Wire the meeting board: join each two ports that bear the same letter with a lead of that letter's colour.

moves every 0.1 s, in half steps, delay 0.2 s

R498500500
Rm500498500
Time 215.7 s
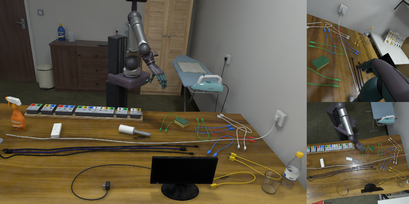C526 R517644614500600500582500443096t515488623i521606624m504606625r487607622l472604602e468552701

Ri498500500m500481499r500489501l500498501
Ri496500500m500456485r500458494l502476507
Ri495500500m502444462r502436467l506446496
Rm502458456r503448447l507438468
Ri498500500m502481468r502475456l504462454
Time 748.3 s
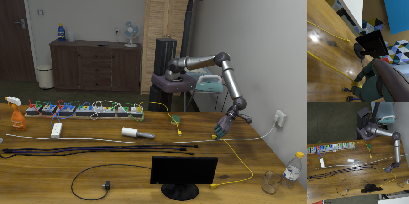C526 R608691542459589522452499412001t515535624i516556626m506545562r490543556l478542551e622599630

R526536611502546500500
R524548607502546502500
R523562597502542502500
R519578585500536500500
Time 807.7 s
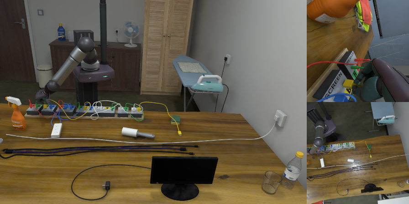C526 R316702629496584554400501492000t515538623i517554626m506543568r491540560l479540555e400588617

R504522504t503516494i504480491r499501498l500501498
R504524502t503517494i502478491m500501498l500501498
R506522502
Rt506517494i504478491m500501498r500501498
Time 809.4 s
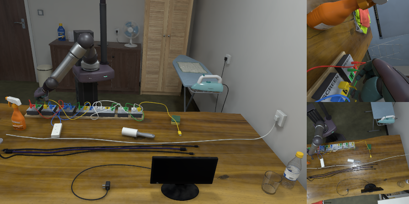C526 R317694624497584554400501492012t515528624i515566625m506543574r490540566l478540558e400580622

Re500492506
R500496500l501499500
hold
hold
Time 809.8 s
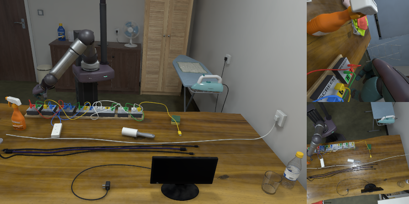C526 R317689621497584554400501492011t515528624i515566626m506543574r490540566l478540559e400578623

R500484500t500495500i500505500
R504468496496498498500
R517450473483490489500
R531444448469480478500
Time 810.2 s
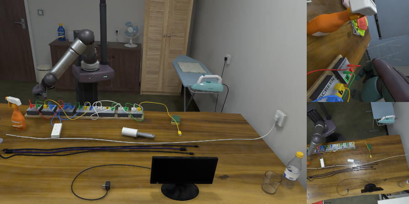C526 R317686620497584554400502492016t515525624i515569626m506543574r490540566l479539559e400576625

R548458427454472468500
R560482421448470465500
R580504426442470465500
R601512435442470465500
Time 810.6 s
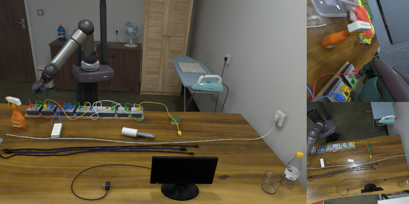C526 R325680609505594533404514476019t515523624i515571626m506543574r490540566l479539559e395561638

R621516449440472467500
R634518461440476469500
R643520468440482471500
R647522474444488471500
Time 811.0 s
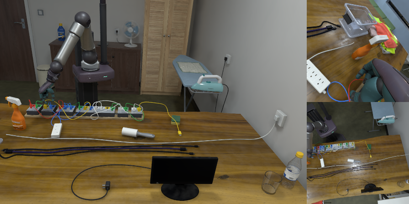C526 R345683597521598501413519454019t515523624i515571626m506543574r490540566l479539559e388553648

R649524480449494475500e517514477
R651526484453498477500e548528457
R653526486457502480500e575542448
R654524488461506482500
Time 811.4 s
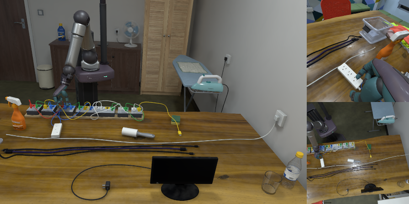C526 R371686591536589472419515443019t515523624i515571626m506543574r490540566l479539559e390554646

R650524490465510486500
R646522490471512488500
R642522490475516491500
R636520493480518493500
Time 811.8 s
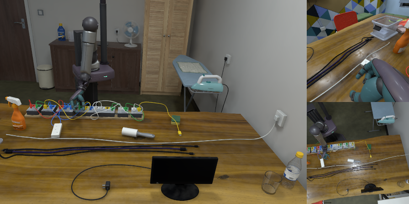C526 R398690588542577452417510445019t515523624i515571626m506543574r490540566l479539559e408563639

R630520497486520495500
R624520499490522497500
R618518502494522498500
R616518504498522500500
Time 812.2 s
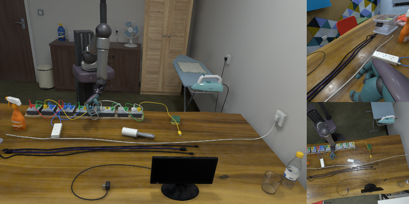C526 R422693586538570440412508453019t515523624i515571626m506543574r490540566l479539559e427570642

R618520506502524502500
R619520510506524504500
R607520514508522506500
R585516517510520505500
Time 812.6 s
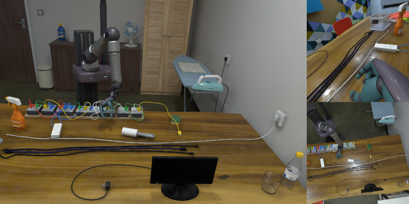C526 R446697587527571435406506468019t515523624i515571626m506543574r490540566l479539559e439576647

R549510513
R521504509
hold
hold
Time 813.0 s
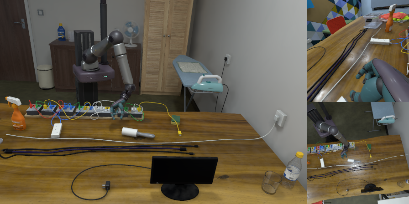C526 R454699589521574436403505475019t515523624i515571626m506543574r490540566l479539559e442580647

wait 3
R496498498
R496498496
hold
R496498498
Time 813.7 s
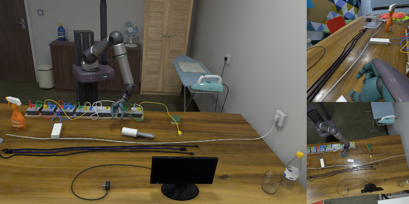C526 R454699589521574436403506475019t515523624i515571626m506543574r490540566l479539559e442580647

hold
hold
B501503500
B505509500
B510519500
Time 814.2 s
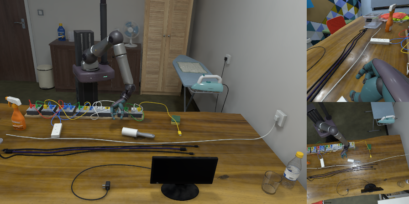C526 R454699588521574436403506475019t515523624i515571626m506543574r490540566l479539559e442580647

B515529500
B519538500
B523546500
B527552500
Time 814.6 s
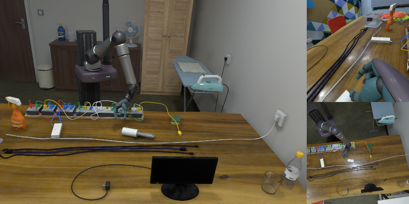C526 R464699589521574436403506475019t515523624i515571626m506543574r490540566l479539559e455580647

B529557500
B531560500
B531561499
B531561499
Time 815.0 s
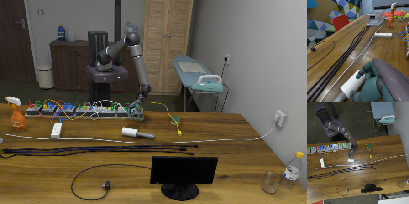C526 R489699590521574436403506475019t515523624i515571626m506543574r490540566l479539559e481580649

B530559500
B528555500
B526550500
B522543500
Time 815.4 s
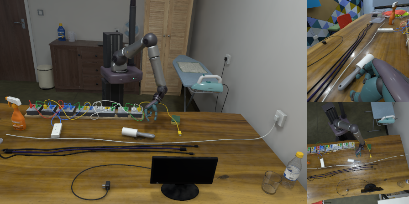C526 R518699592521574436403505475019t515523624i515571626m506543574r490540566l479539559e509580650

B518535500
B513526500
B509517500
hold
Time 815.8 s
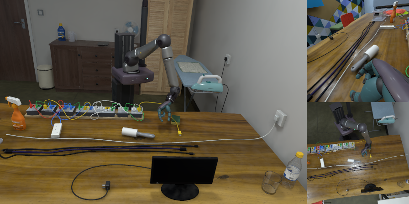C526 R539699592521574436403505475019t515523624i515571626m506543574r490540566l479539559e526580651

hold
hold
hold
hold
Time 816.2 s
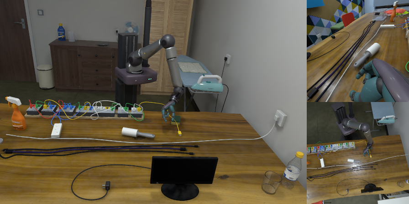C526 R540699592521574436403506475019t515523624i515571626m506543574r490540566l479539559e528580651

hold
hold
hold
R535508522506508504500
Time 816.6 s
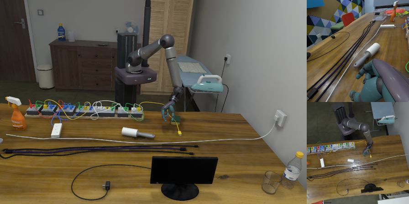C526 R541699592521574436403506475019t515523624i515571626m506543574r490540566l479539559e529580651

R570520544512514507500
R596534565519518511500
R588542567521518511500
R567550556517514509500
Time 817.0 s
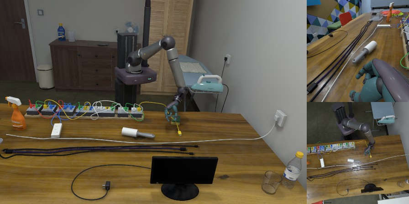C526 R550702598514578439402503482019t515523624i515571626m506543574r490540566l479539559e532585651

R546550540512510505500
R523538523
R509518510
hold
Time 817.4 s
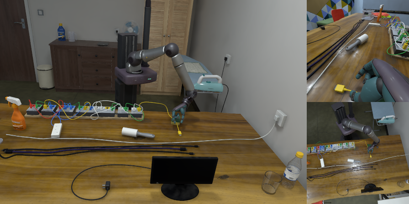C526 R560711607506583445401500489019t515523624i515571626m506543574r490540566l479539559e538596651

hold
hold
R499500484502500500500
R502502466
R503506440508498502500
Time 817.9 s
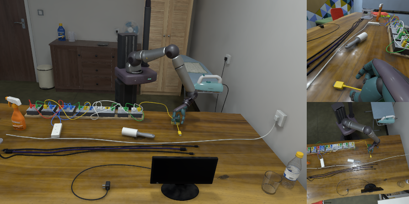C526 R560712607506584445401500489019t515523624i515571626m506543574r490540566l479539559e538597650

R504512430514496501500
R503524438528494502500
R502534460538492504500
R499538480534492504500
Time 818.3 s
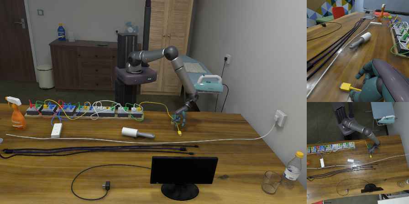C526 R561714597506587451401500488019t515523624i515571626m506543574r490540566l479539559e535601644

R498536494522494503500
R498528500510496501500
R498518500
R498510500502500500500
